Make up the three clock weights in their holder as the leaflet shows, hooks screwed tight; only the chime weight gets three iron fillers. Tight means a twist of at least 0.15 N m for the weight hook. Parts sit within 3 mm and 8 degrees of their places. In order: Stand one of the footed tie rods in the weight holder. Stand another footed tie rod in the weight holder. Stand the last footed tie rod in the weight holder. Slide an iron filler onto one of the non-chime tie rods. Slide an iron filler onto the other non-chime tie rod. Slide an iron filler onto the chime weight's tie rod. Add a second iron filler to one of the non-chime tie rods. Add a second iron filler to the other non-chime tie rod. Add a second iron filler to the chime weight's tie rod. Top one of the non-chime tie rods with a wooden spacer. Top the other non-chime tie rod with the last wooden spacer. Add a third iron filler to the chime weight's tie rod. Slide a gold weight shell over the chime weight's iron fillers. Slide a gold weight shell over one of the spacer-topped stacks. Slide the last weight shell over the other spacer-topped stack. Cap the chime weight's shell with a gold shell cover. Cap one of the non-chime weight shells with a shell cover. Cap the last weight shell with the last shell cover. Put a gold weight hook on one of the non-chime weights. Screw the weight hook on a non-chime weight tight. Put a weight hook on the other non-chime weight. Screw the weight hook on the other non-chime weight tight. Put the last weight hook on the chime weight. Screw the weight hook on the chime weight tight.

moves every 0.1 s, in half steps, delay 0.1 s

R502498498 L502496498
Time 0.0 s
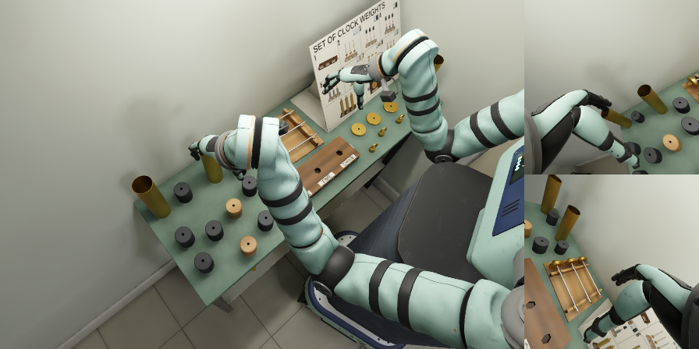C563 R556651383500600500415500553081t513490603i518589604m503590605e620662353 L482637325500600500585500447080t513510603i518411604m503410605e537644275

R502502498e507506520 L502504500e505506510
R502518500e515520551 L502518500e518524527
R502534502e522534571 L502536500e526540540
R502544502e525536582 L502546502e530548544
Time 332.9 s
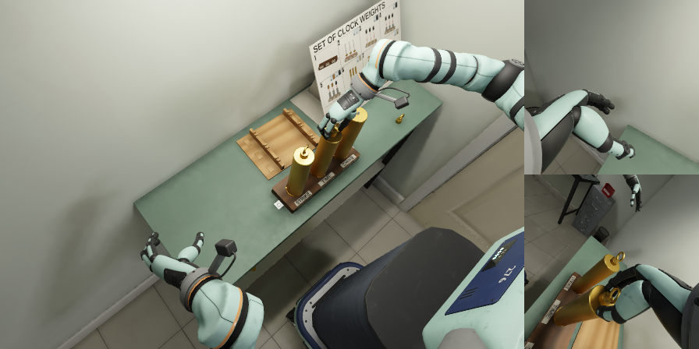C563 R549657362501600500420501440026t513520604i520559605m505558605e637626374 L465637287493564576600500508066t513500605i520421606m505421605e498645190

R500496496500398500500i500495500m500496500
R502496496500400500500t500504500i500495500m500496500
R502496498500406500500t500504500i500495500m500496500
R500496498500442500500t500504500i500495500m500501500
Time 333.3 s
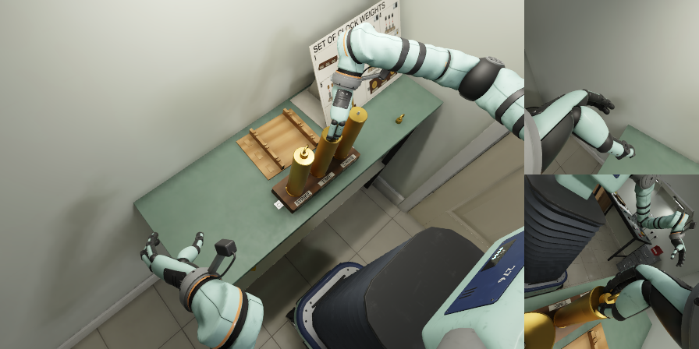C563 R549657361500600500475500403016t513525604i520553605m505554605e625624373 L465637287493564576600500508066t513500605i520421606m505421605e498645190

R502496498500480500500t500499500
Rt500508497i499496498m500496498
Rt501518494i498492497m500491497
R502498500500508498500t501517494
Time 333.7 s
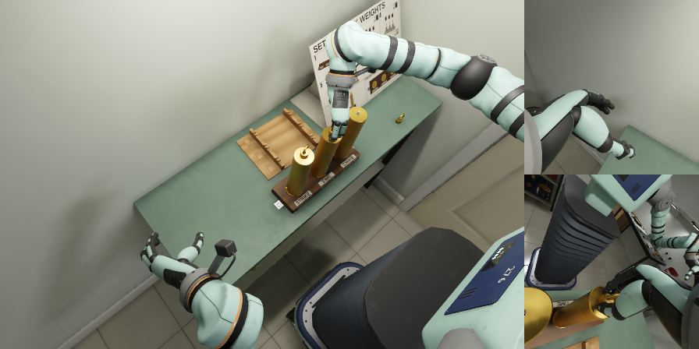C563 R549657361499600500492500400013t513527604i520551605m505552604e619621372 L465637287493564576600500508066t513500605i520421606m505421605e498645190

R502496498500544498500t501515495i499493498m500494498e530520506
R502496498500580500500t501515495
R504496500500596502500t501516494i499492497m499493497
R504496500500600502500t502519493m499492497
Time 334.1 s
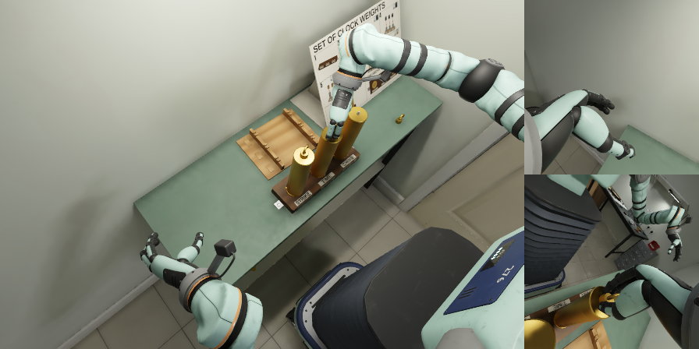C563 R549657361501600500452500412012t513527604i520550605m506552605e626625373 L465637287493564577600500508066t513500605i520421606m505421605e498645190

R502496500500600500500t502521491i498490496m499490496
R502496500500600500500t503522491
R502496500500600502500e540492504
R502496500500598502500
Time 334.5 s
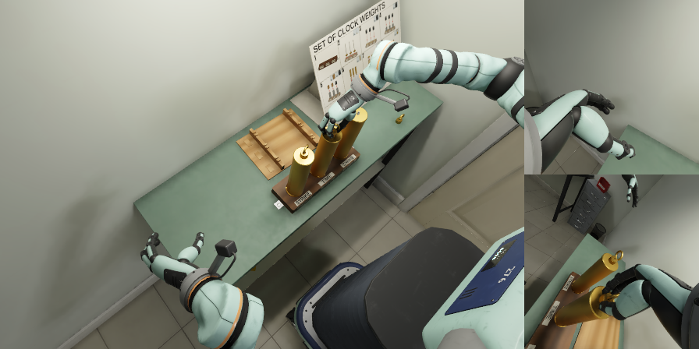C563 R549657361501600500404501471011t513528604i521550605m505553605e641625375 L465637287493564577600500508066t513500605i520421606m505421605e498645190

R502496500500598500500
R502496500500600500500e474488503
R502496498500600500500
R502496500502602500500
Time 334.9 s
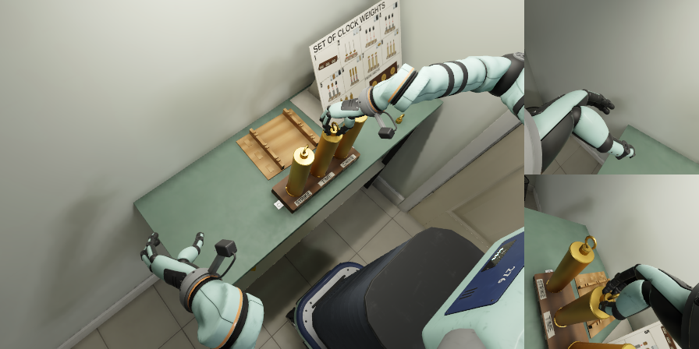C563 R549657361500600499416501554011t513528604i521550605m505553605e638622376 L465637287493564576600500508066t513500605i520421606m505421605e498645190

R502496500502602500500
R502496500500594500500t502516494i498493497m500492496
R502496500500556500500t500506498i499498499m500497499
R504494500500510498500t500499500i500501500m500501500
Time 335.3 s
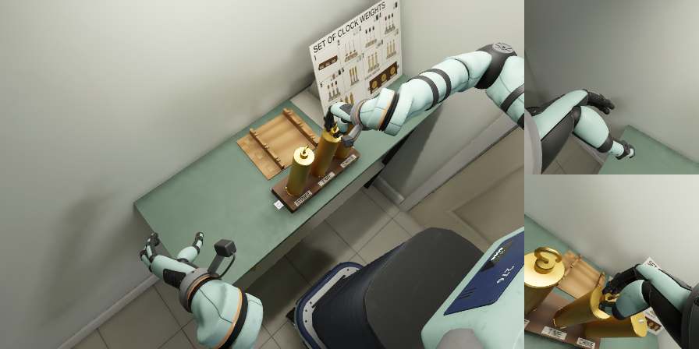C563 R549657361499600500464500593012t513527604i520550605m505553604e624615375 L465637287493564576600500508066t513500605i520421606m505421605e498645190

R506496500500458498500t500499500i500501500
R506496500500416500500t500499500i500502500m500502500
R506498500500398500500t500499500i500502500m500503500
R504498500500394500500t499495500i500505500m500506500
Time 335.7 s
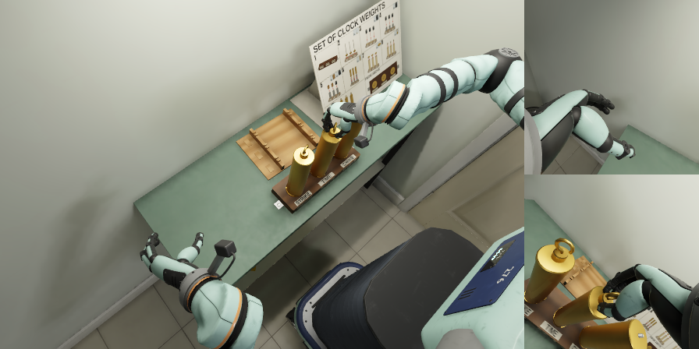C563 R549657361501600500422501563017t513525604i521554605m505555605e636622376 L465637287493564577600500508066t513500605i520421606m505421605e498645190

R502498500498394502500i500506500m500504500
R502498500498394502500i499505500
R502496500498394502500i499502500e508516494
R500496500498394502500
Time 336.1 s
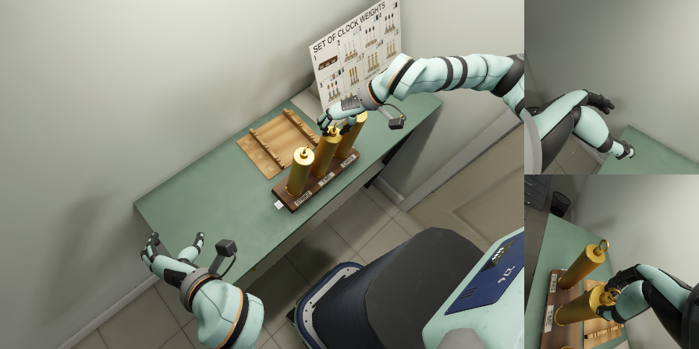C563 R549657361502600501401502486026t513520604i520559605m505559605e643625375 L465637287493564577600500508066t513500605i520421606m505421605e498645190

R500496500498394502500
R500496500498396502500t500503500i500498500m500498500
R500496500498396502500t500505500i500496500m500496500
R500496498498396500500i500496500
